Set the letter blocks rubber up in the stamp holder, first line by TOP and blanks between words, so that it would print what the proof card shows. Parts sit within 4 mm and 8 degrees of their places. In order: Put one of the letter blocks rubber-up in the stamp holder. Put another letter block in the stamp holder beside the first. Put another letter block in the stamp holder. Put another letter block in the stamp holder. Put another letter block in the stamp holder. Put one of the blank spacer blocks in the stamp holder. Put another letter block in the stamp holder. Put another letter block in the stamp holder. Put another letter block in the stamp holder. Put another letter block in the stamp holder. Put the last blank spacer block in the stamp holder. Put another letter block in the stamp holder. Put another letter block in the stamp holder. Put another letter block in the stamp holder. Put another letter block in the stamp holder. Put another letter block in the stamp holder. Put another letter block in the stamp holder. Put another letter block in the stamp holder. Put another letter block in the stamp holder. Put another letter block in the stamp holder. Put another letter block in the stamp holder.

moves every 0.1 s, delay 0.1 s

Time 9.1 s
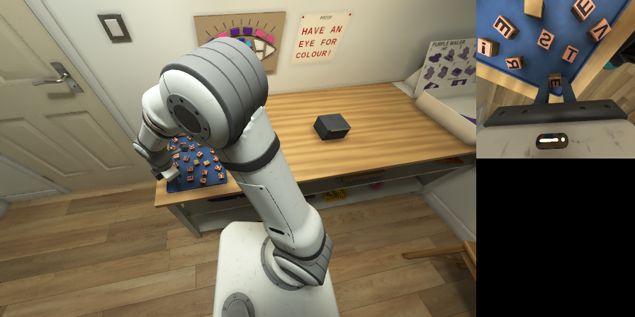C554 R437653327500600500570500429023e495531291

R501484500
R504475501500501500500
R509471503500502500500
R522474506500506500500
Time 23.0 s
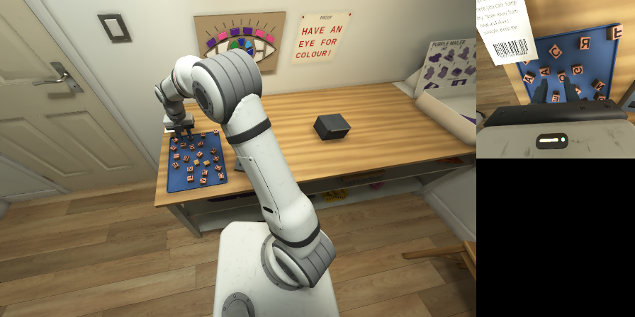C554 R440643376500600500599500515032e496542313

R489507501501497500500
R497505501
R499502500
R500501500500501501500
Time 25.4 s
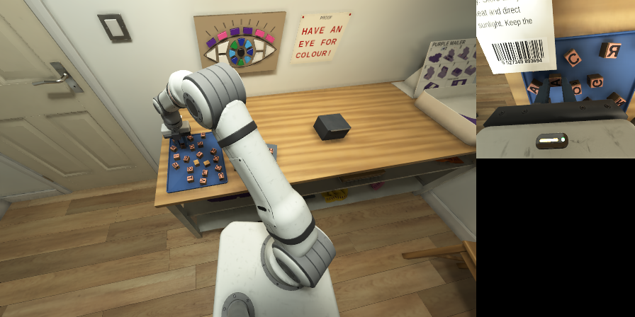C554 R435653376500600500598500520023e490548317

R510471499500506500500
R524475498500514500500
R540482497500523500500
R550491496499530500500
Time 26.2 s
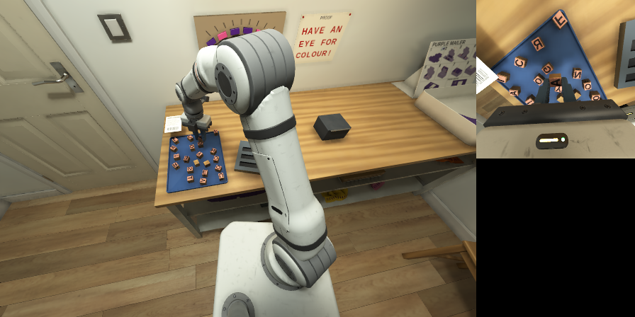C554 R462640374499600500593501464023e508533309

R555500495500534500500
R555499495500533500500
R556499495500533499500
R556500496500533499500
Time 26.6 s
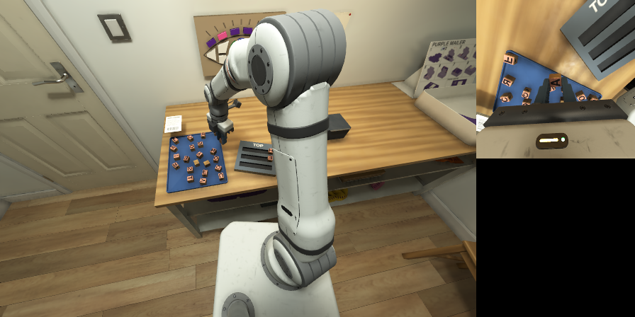C554 R486640372499600500565501424023e519527304

R555500496500533500500
R555500495500533500500
R555501495500533499500
R553503496500529499500
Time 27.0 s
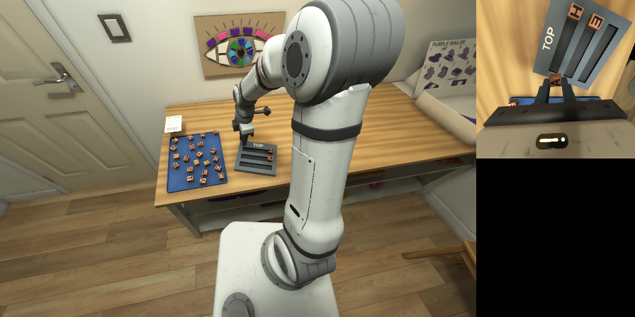C554 R509640370499600500521500402023e529524300

R548505496500524499500
R536507497500515500500
R523508498500508500500
R511507499
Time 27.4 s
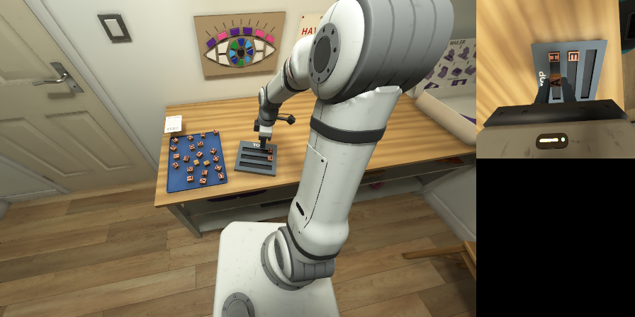C554 R529642369499600500486500401023e536523298

R504505499
hold
R500501501
hold
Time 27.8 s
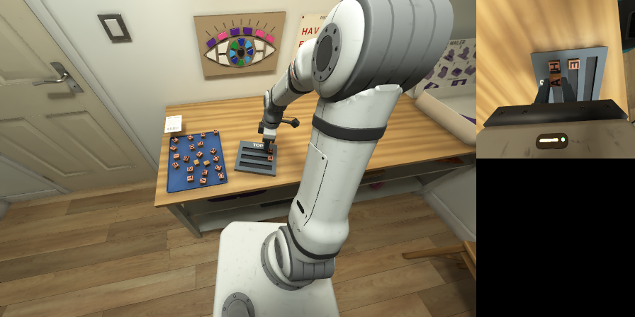C554 R532644368500600500483500401023e537523299

hold
R500508499
R501515499
R502516500
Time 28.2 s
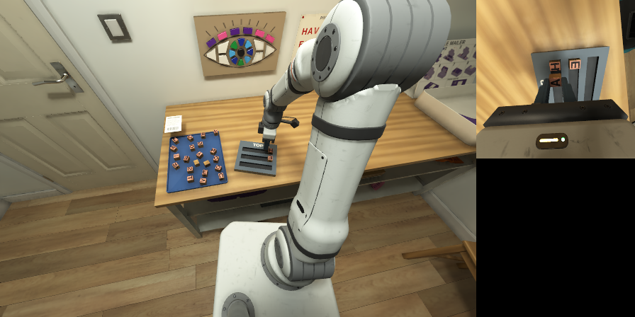C554 R532646368500600500483500401023e537524300

R502513500
R501510499
R501508500500500500510
R501505500500500500509
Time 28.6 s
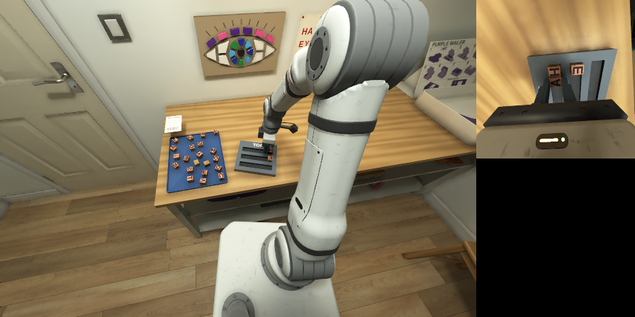C554 R533652368500600500483500401023e537525304

hold
hold
hold
hold
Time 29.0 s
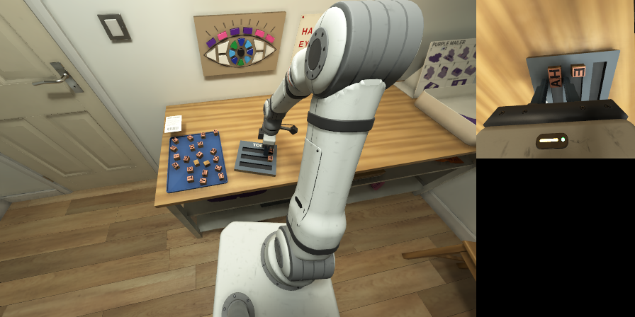C554 R533653368500600500483500401032e537526305

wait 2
R500494500
R499487499
R493479496500496500500
R485477491500489500500
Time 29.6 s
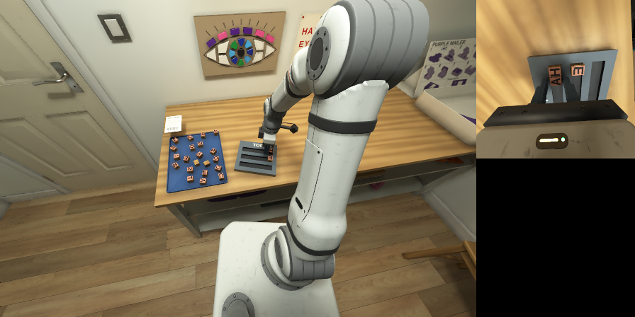C554 R533650368500600500483500401032e537525303

R472480484500479500500
R460486476500471500500
R453492472500466500500
R451497471500464500500
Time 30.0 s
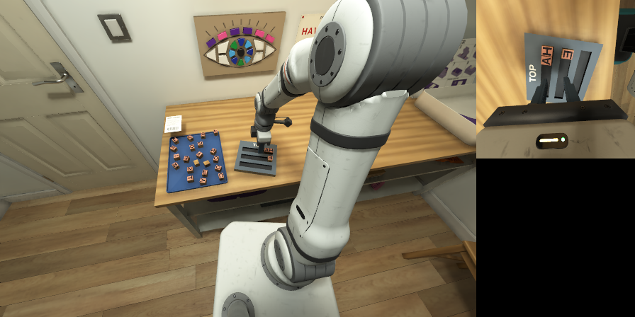C554 R522642362500600500511500401032e534521293

R450500471499463500500
R450501470499463500500
R450500470500463500500
R450500470500463501500
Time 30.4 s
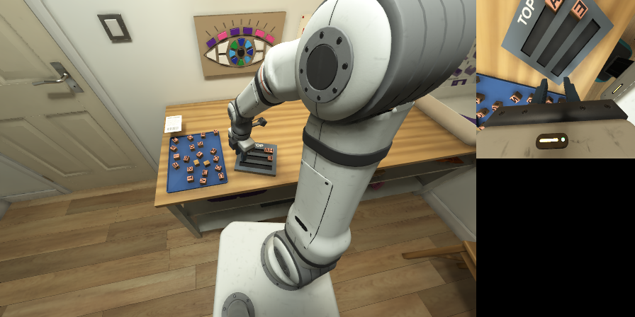C554 R501642349500600500560500420032e529520287

R450500471499463501500
R450501471499464500500
R452503472500468500500
R456505474500473500500
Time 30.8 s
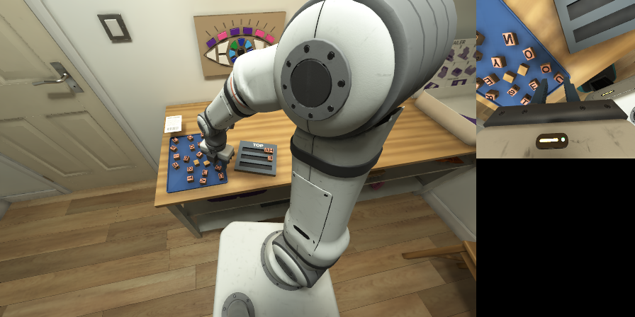C554 R480642337500600500592500462032e523520283

R467507481499482501500
R478508488499491501500
R489507494
R496505498
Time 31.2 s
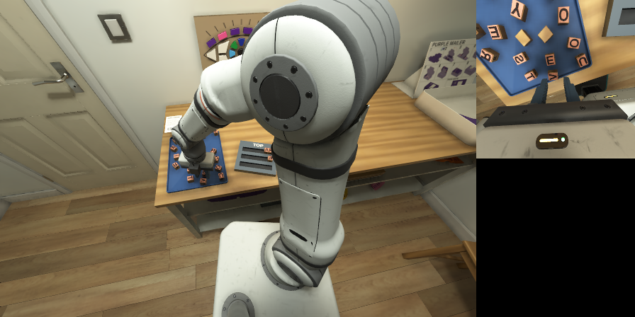C554 R466644328500600500599500489032e516521283

hold
hold
hold
R500509500
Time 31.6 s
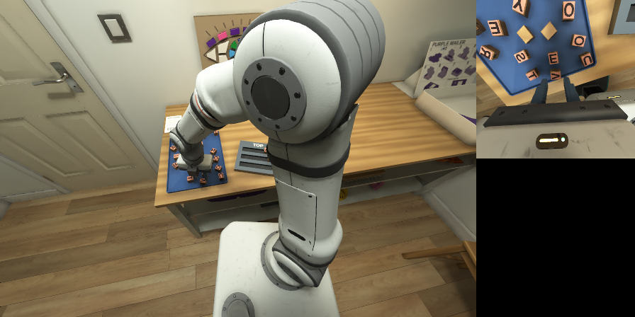C554 R465646328500600500599500489032e515522284

R501518500
R501520500
R500516500
R500509500
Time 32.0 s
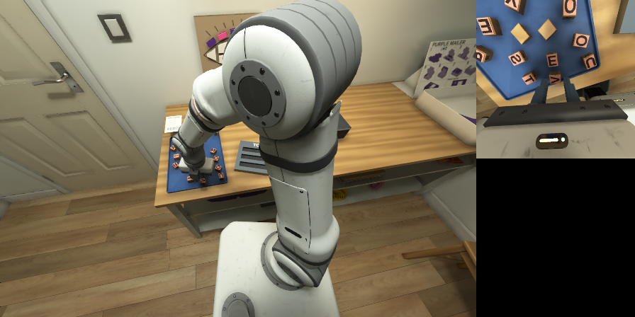C554 R465651328500600500599500489032e512523287

hold
hold
R500499500500500500468
hold
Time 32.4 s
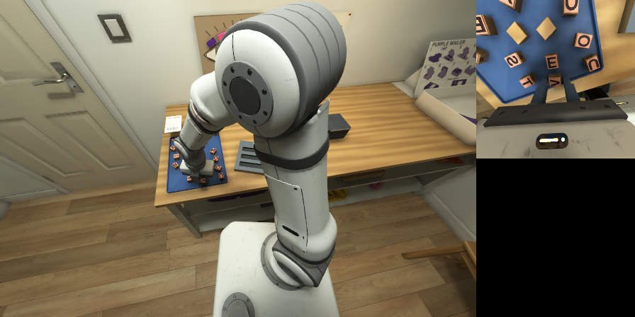C554 R465654328500600500599500489032e510524288

hold
hold
hold
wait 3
R500493500
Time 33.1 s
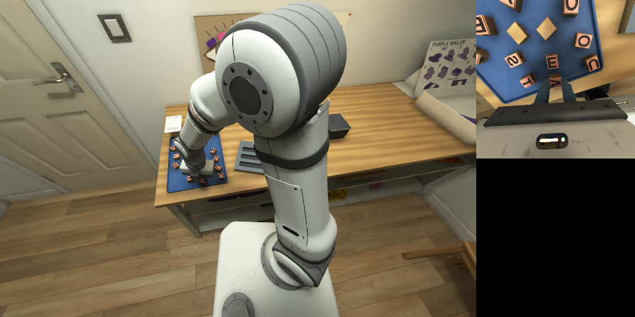C554 R465654328500600500599500489023e510524288

R500485500
R503476502500502500500
R508471506500507500500
R521474514500517500500
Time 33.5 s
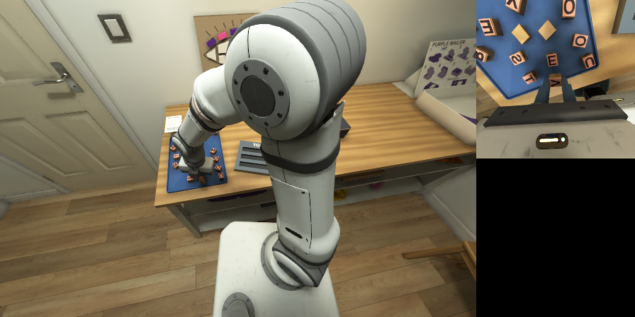C554 R466648328500600500599500488023e514522285

R534482522500527500500
R543492528500534500500
R546497530500537499500
R548500531500538499500
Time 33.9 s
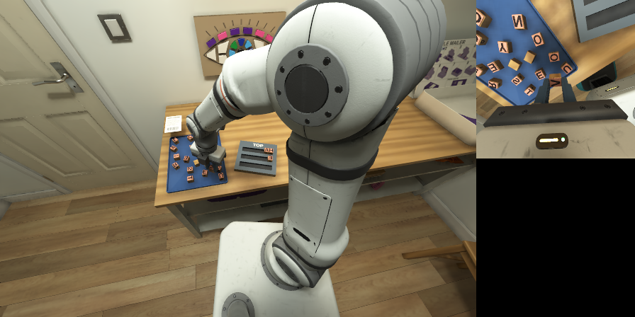C554 R478640337499600500589501455023e523520283

R548500532500538499500
R548501532500538499500
R548501531501538499500
R548501531501538499500
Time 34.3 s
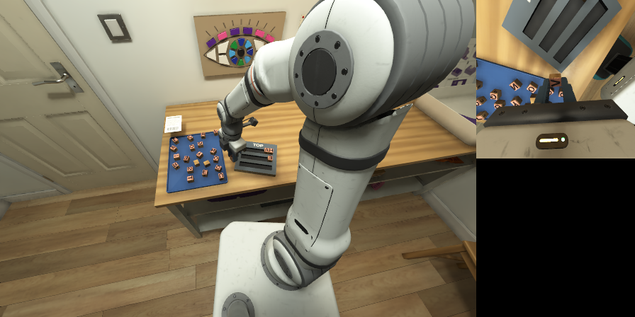C554 R498640350500600499552500414023e528520287

R547501531501538500500
R545503531500533500500
R541506528500527499500
R531508521500518499500
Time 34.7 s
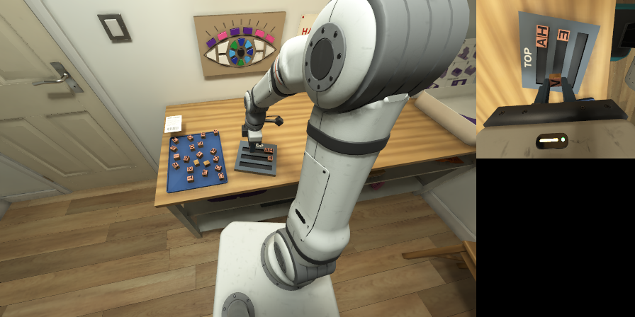C554 R517640363499600500501500400023e533521294

R520509514501510499500
R510508507
R504506503
R501503500500500500500
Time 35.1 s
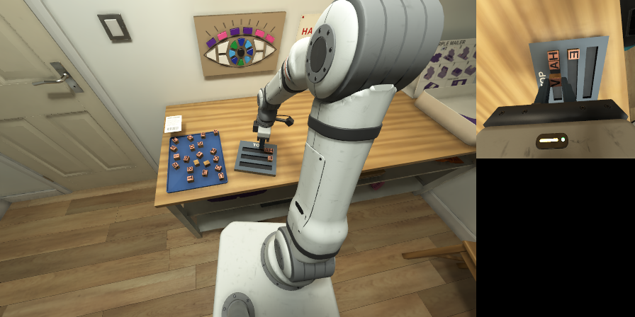C554 R527644369500600500483500401023e535523300

hold
hold
R500507499
R501514499
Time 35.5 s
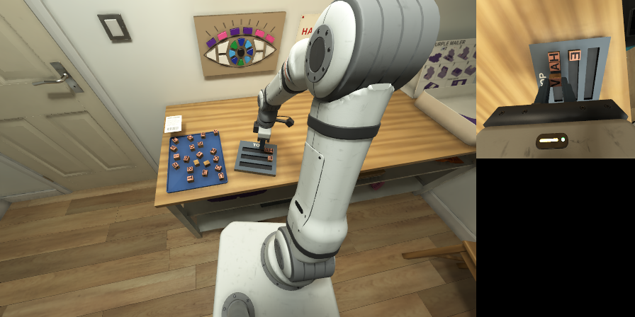C554 R527644369500600500483500401023e535524300

R501516499
R501513499
R501510499
R501508500500500500510
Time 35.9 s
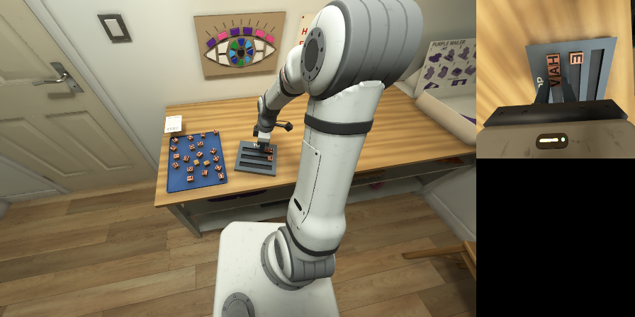C554 R528650369500600500483500401023e535525304

R501504500500500500509
R500501500
hold
R500500500
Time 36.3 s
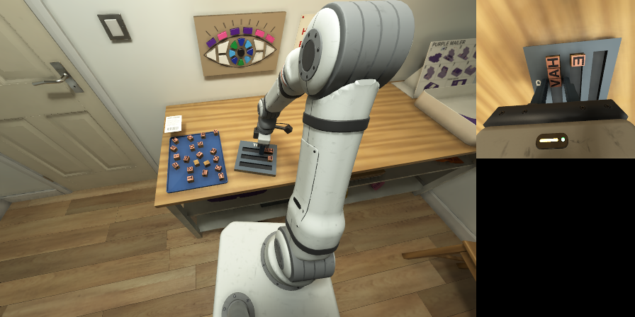C554 R528652369500600500483500401032e535526305

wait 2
R500494500
R499487499
R494480497
R487476494500499500500
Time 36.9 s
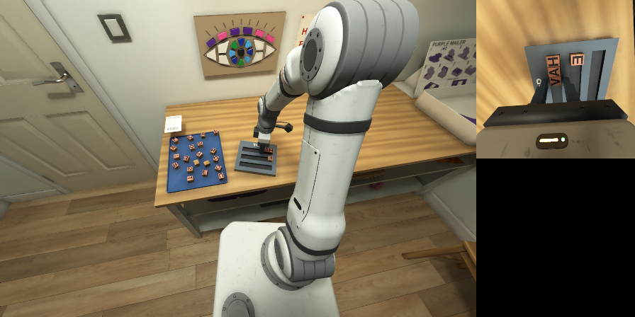C554 R528650368500600500483500401032e535525304

R474479488500498500500
R463485482500498500500
R457493478500498500500
R455498477500498500500
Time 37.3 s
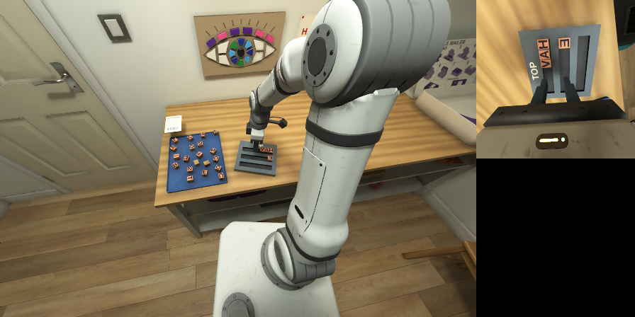C554 R518642364500600500485500401032e532522295

R455500477500497501500
R454500478500497501500
R455500478499498501500
R454500478499498500500
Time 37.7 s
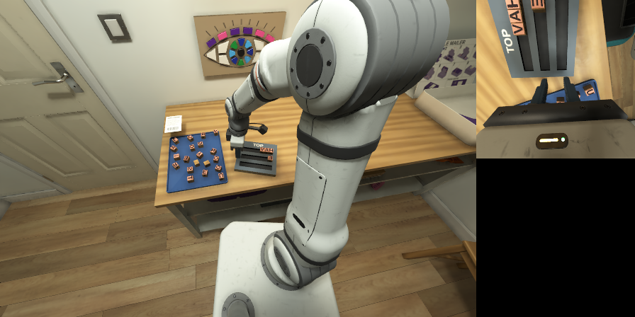C554 R499641354500600501489501401032e527521290

R454501478500497500500
R455501478500497501500
R457503479
R461505481500498501500
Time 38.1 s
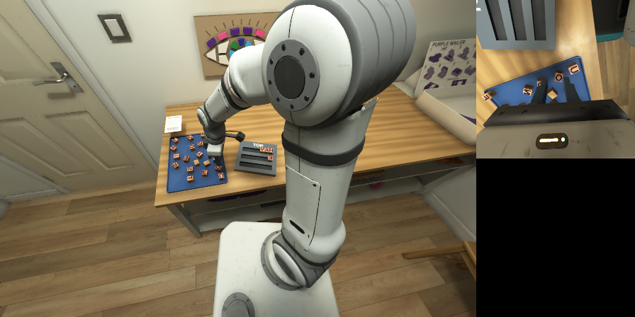C554 R480641345501600500493500400032e521521288

R470508485
R481508490
R491507496
R496505499
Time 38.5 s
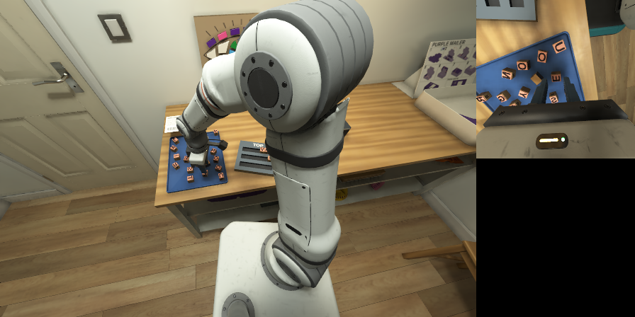C554 R467644338500600501494501400032e514523288

hold
R500501500
hold
hold
R500505501
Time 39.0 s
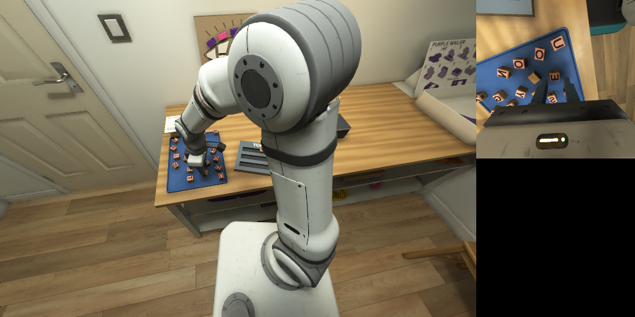C554 R466646338500600500494500400032e513523289

R499510502499499500500
R499514502
R500514501
R500513499
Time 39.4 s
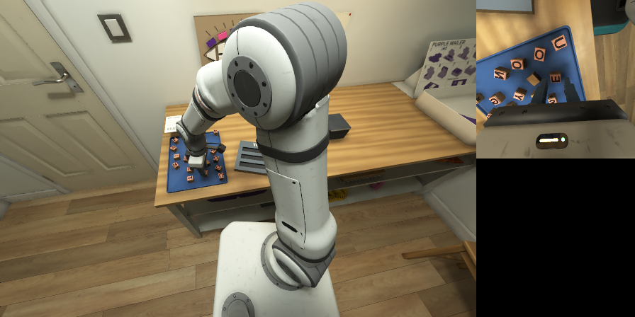C554 R466649339500600500495500400032e511525292

R500510499
R500505500
hold
R500500500
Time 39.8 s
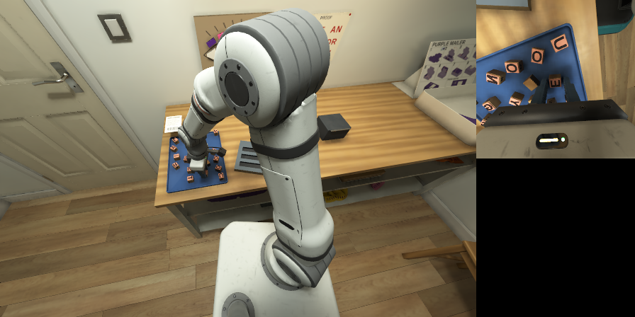C554 R466654339500600500495500400032e509526294

R500500500500500500468
hold
R500500500
hold
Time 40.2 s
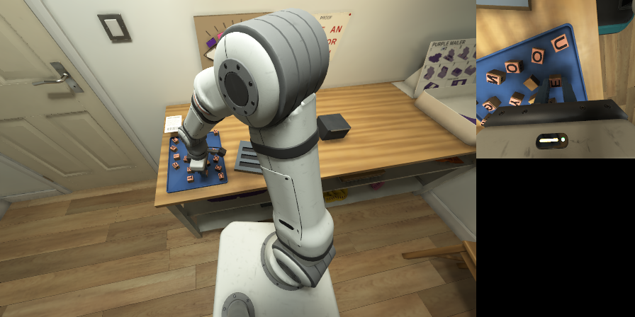C554 R466654339500600500495500400023e509526294

hold
hold
R500493500
R500484500
R502475500501497500500
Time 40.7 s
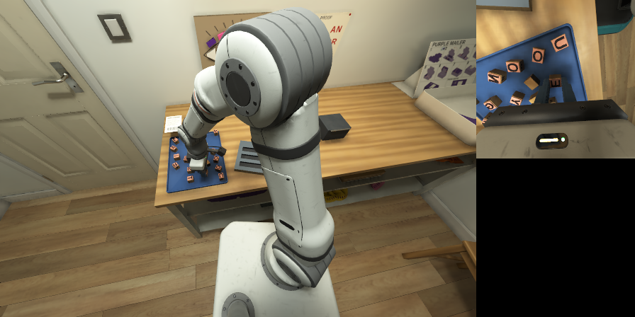C554 R466652339500600500495500400023e510526293

R505472502500493500500
R511475506500484500500
R517482510500474499500
R521491511500466499500
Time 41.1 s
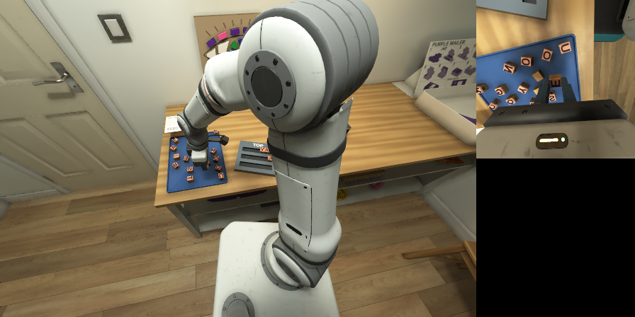C554 R469641340499600500512500401023e516522288

R523497513500463500500
R524500513500462500500
R524500513500462499500
R524500513500462499500
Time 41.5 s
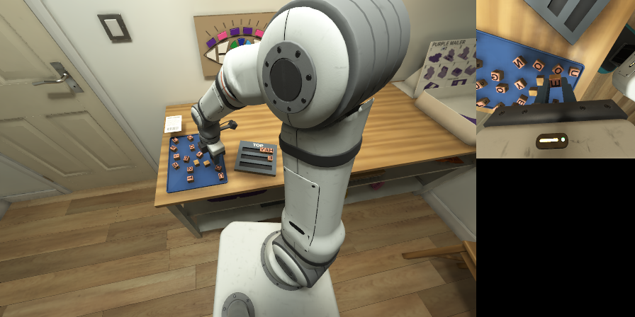C554 R478640346499600500561500421023e520521288

R524500513500462500500
R524500513500462500500
R524500513500462499500
R524500513500462499500
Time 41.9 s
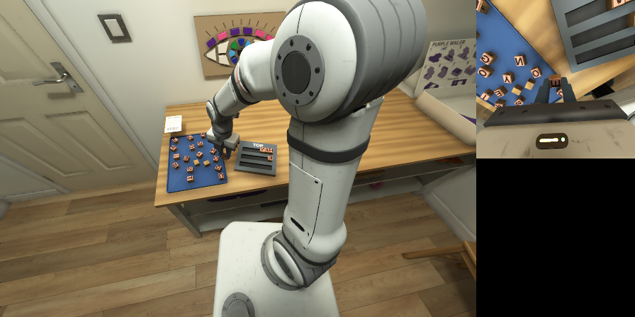C554 R489640351499600500594500465023e524521289

R524500513500462500500
R524500512501462500500
R524500513501462499500
R524499513500462499500
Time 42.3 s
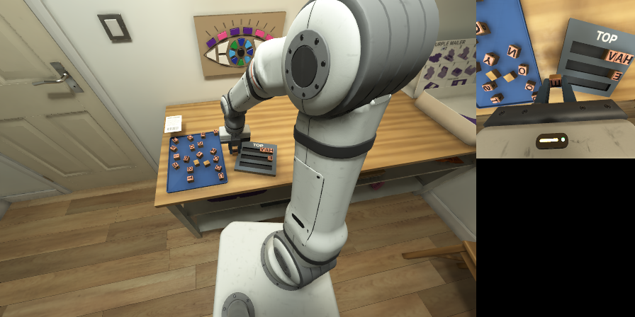C554 R499640357499600500598501520023e527521291

R524500513500462499500
R524500513500461500500
R524500513500461500500
R524500513500462499500
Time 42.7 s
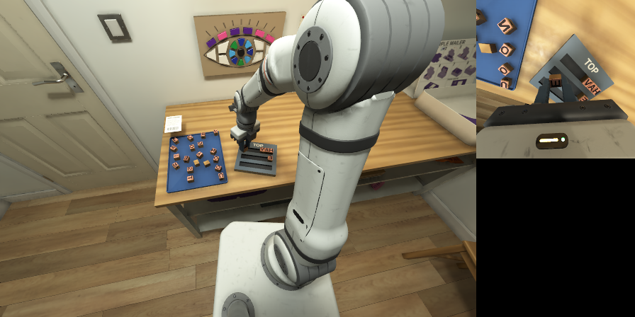C554 R509640362499600500572501569023e530522294

R524500512500463499500
R523502512500467500500
R521506511500473500500
R515509509500482500500
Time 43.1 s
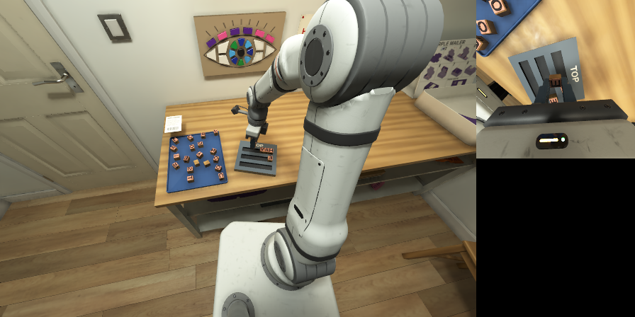C554 R519641368499600500530501595023e532522297

R510509505500490499500
R505507502
R501505501
R500503500
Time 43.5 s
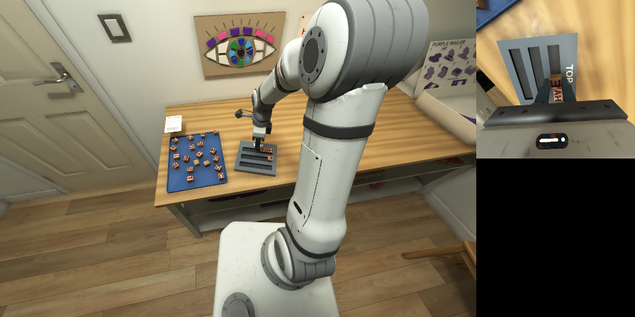C554 R523644370500600499517500599023e533524301

R500501500
hold
hold
R502506499
R504512499
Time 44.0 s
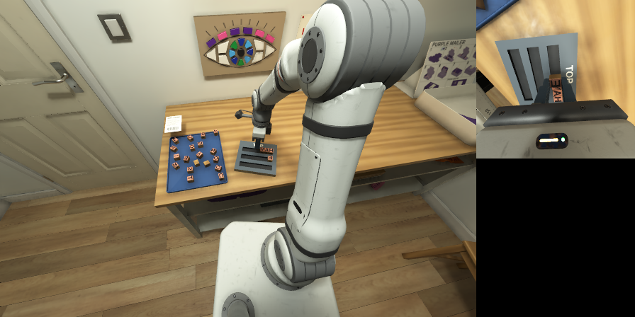C554 R523645370500600500517500599023e533524301

R504514500
R502512500
R500510499
R500508500500499500510
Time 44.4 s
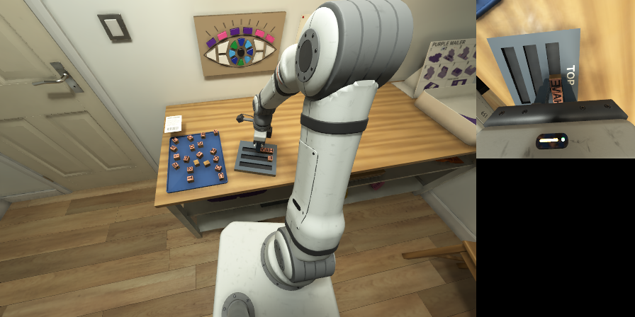C554 R524650369500600499517501598023e533526304

R500505500500499500509
hold
hold
hold
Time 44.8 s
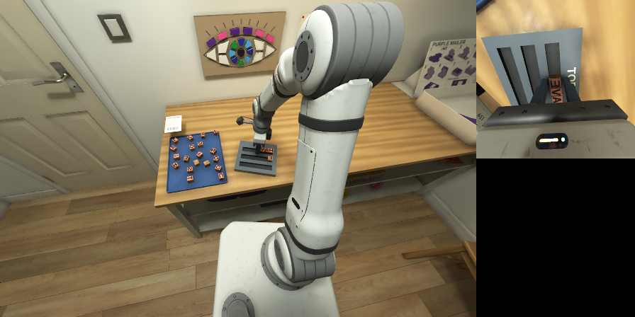C554 R524652369500600500517500599032e533526306

R500500500
hold
hold
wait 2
R500494500
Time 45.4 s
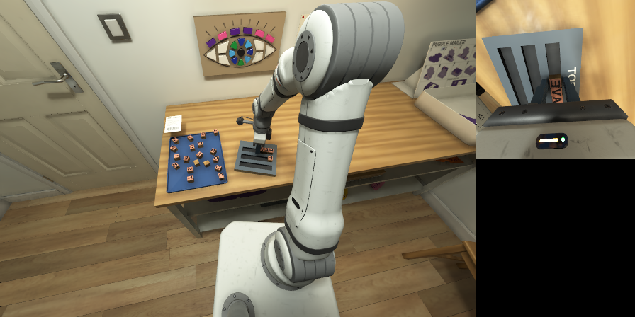C554 R524652369500600500517500599032e533526306

R500487499500501500500
R495480498500503500500
R488477496500506500500
R476480493500511500500
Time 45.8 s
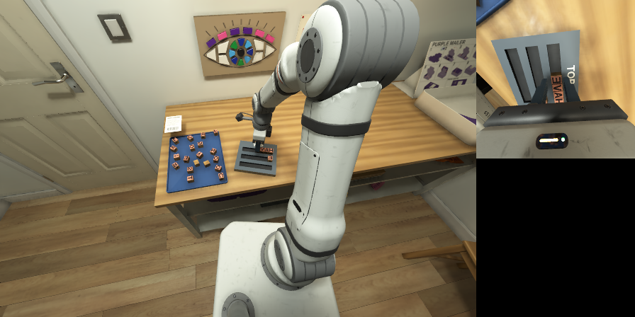C554 R522646369500600500519500598032e533525303

R466485489500515500500
R459492487500518500500
R457497487500519500500
R458500487500519501500
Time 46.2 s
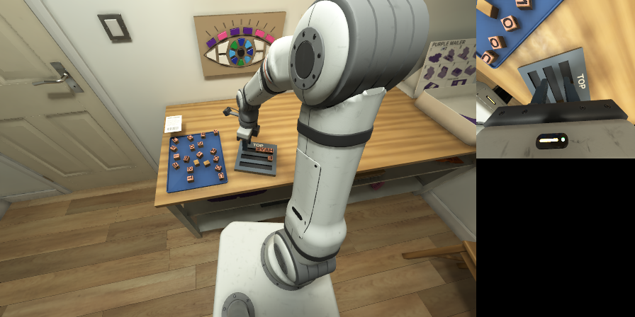C554 R508641364501600500541500591032e530523297

R458500487500519501500
R458500486500520501500
R457500486500520501500
R458500487500519501500
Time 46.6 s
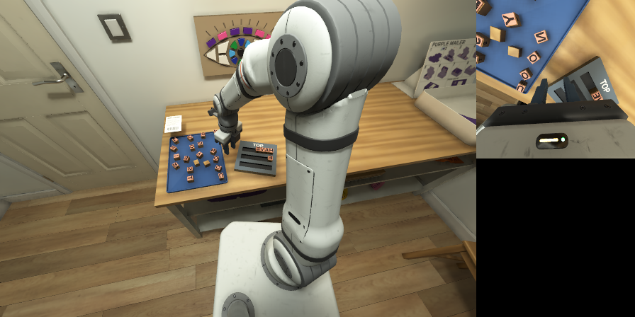C554 R490641359500600500565500576032e523523295

R458501487500519500500
R460503487500517500500
R463506488500514501500
R473507492500509501500
